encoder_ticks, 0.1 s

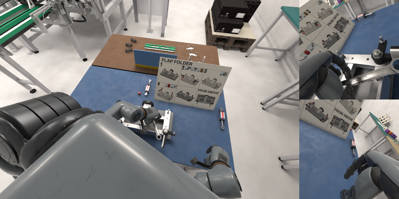R joints -33 28 -43 134 -30 -66 51, 322 -143 128, 0 -1 -100, 100 -8 0, 12, tips 17 27 124, 25 66 125, 6 44 74, -13 40 67. L joints -36 22 -5 121 -148 48 161, 335 182 71, -1 -4 -100, -95 33 0, 5, tips 17 -31 107, 25 -59 109, 6 -45 63, -14 -42 57. Torso joints 854. Base. Head 36 58. Camera 106 41 744, 43 31 -85, 59 -81 0
1677,2370,1558,3569,1709,1301,2629,12,17,27,124,25,66,125,6,44,74,-13,40,67,1639,2301,1993,3427,365,2595,3878,5,17,-31,107,25,-59,109,6,-45,63,-14,-42,57,854,0,0,2048,2456,2708

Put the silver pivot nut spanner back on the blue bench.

1676,2371,1559,3568,1709,1302,2629,12,17,27,124,25,66,124,6,44,74,-13,40,66,1638,2297,1996,3433,364,2601,3877,0,18,-36,105,25,-54,106,6,-45,63,-13,-42,57,855,0,0,2048,2456,2708
